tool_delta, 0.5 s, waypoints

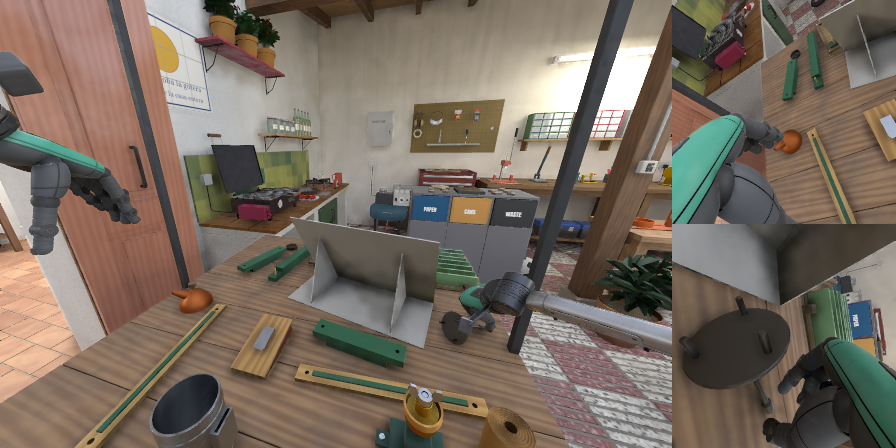R 381 442 489, 48 87 14, -28 0 96, 15, tips 15 26 125, 15 68 126, 7 44 74, -10 40 66, -21 39 60. L -351 109 310, 0 100 0, -5 0 -100, 96, tips 15 12 123, 21 -106 124, 4 -106 125, -13 -107 122, -28 -104 102. Base. Head 3 9. Camera 473, 0 32 95, 100 1 0

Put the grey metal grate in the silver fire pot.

R506500517500500500501t500500500i500500500m499500501r500500500l501500500 L500500500 B500500500
